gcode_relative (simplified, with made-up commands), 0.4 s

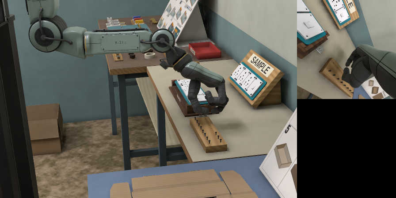R 561 -42 51, 10 -42 -90, 97 23 0, 0, tips 22 44 129, 24 69 131, 8 52 89, -14 48 80. Base. Camera 528 -1388 619, -10 93 -36, 99 9 -4

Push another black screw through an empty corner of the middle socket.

G91 G1 X13.2 Y-70.9 Z-6.2 A-0.5 B-0.5 C0.0 S0.0
